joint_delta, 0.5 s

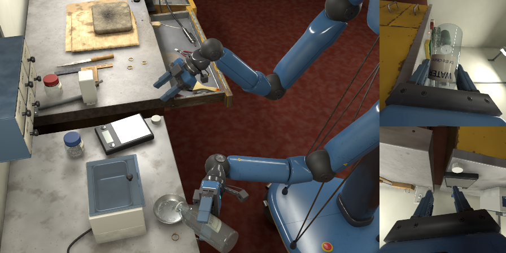R joints -1 27 109 0 -85 -20, 700 -202 961, 79 2 -62, -23 94 -27, 48. L joints -10 27 73 -91 -75 -16, 683 329 930, 42 91 7, 8 -11 99, 63. Torso joints 537. Camera 842 880 1854, -16 -70 -70, -98 22 0

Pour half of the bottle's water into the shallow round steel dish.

L500500501500500500495
